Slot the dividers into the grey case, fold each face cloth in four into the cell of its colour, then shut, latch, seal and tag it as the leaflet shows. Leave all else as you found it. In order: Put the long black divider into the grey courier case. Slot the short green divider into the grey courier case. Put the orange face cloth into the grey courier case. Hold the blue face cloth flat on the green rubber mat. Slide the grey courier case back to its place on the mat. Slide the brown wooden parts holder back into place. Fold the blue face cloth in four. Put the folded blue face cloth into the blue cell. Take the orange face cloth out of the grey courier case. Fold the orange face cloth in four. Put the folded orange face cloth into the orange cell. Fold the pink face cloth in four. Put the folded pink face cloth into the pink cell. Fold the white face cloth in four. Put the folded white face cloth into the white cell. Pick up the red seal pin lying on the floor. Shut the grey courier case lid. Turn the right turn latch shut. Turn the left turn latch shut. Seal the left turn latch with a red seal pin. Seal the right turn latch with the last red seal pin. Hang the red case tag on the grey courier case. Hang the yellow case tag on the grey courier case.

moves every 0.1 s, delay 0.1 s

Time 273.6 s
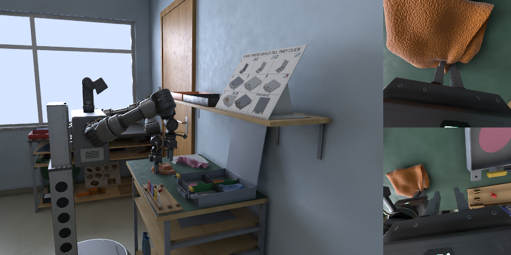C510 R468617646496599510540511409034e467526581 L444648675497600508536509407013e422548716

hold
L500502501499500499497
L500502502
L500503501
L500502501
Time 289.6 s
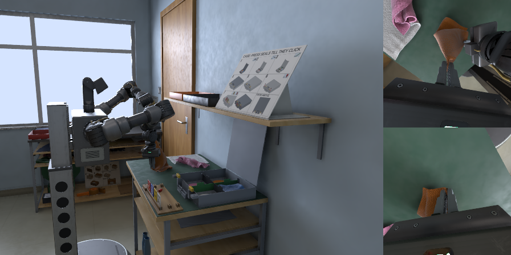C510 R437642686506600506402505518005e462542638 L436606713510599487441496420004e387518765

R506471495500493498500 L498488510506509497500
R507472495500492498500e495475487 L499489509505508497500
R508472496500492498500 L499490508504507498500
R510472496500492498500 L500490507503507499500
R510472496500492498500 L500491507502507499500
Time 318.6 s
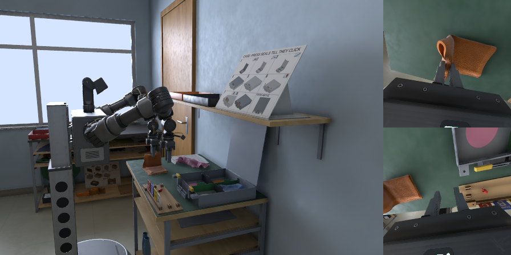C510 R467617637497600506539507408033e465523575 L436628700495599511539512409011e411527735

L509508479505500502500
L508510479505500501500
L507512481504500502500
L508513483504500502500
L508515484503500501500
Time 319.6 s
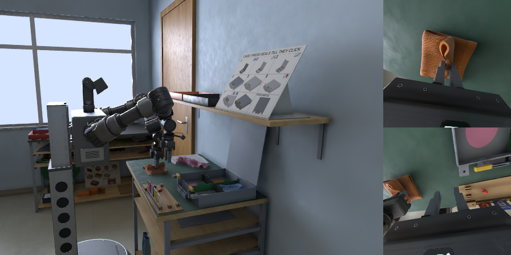C510 R467617637497600506539507408033e465523575 L444641682489597523538525411011e420540708

L501503498
hold
hold
hold
L500500499
L501499497499500500500
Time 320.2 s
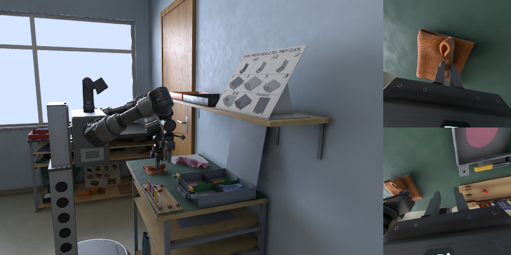C510 R467617637497600506539507408033e465523575 L444642681489597523538526411011e420541707

L502499495497500499500
L503499494497499498500
L502500494497499499500
L501500495498500499500
hold
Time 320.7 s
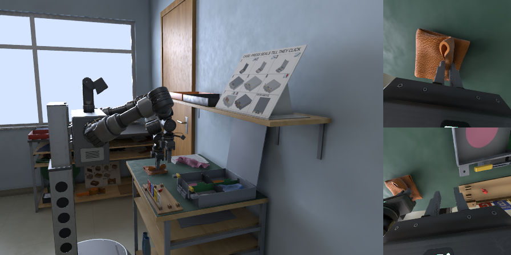C510 R467617637497600506539507408033e465523575 L445642679490598519539522410011e421541708

L500499499
hold
hold
hold
L500500499499500500519
L501500498
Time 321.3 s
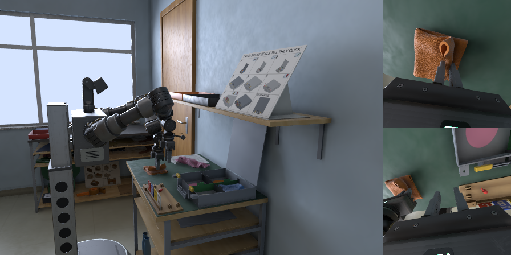C510 R467617637497600506539507408033e465523575 L445642678491598519539521410011e420541708

L502501497498500500500
L502501495498500499500
L503502493497500498500
L503502491496500498500
L504502491496500498500
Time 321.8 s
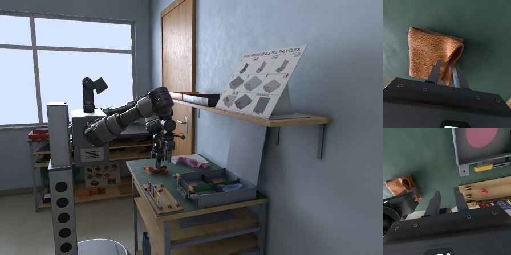C510 R467617637497600506539507408033e465523575 L447643676493599515539517409030e421542709

L504501491496500498500
L504501491496500498500
L503501491495500498500
L504501491495500498500e500499503
L504501491496500498500e500499502
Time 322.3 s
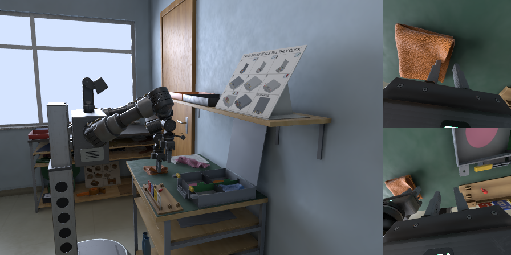C510 R467617637497600506539507408033e465523575 L449643671496600507540508408030e421543711

L504500491496500498500
L503500491495500498500
L504500491495500498500
L503500491496500498500
L503499492496500498500
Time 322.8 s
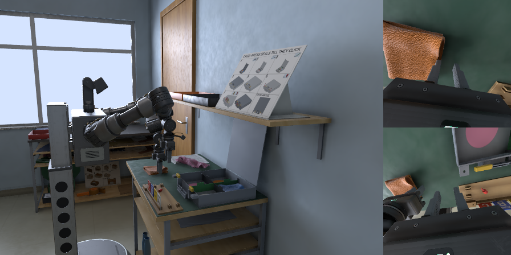C510 R467617637497600506539507408033e465523575 L451643666500600499540499408030e421544713

L503499493497500498500
L502500495498500499500
L501500497
L500500499499500500500
hold
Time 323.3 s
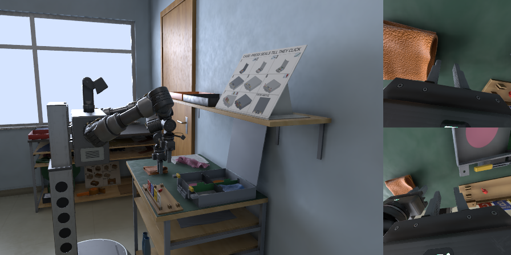C510 R467617637497600506539507408033e465523575 L452643663502600495540495408030e422544714

L500500500
hold
hold
R500500500500499500503 L500495500
L500489500
R500500501 L500478500
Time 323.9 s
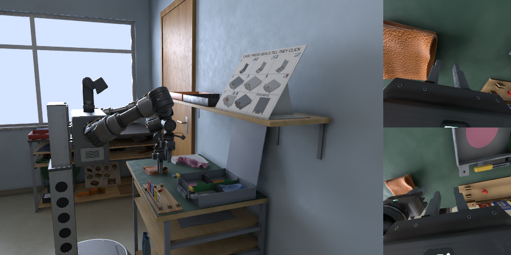C510 R467617637497600506539507408036e465523575 L452642663502600495540495408030e421544714

R499500502500500499500 L499470502
R498501504499500499500 L496468512500501499500
R497501507498499499500 L493471524501502500500
R496502511497499499500 L491475535
R495502513497500499500 L490479540501501500500e485479534
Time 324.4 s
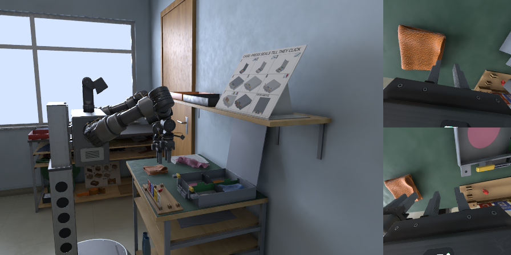C510 R466617640498600504540504409036e466522580 L450626672502600496538495408030e416532723

R494502513497500498500 L489482543501502500500e483480536
R493502514497500498500 L489483543e482483536
R491503518497500498500 L492487544501501499500e483487536
R488504523497500499500 L496492546502500498500e483491535
R486504527497500499500 L498496549502500497500e482494534
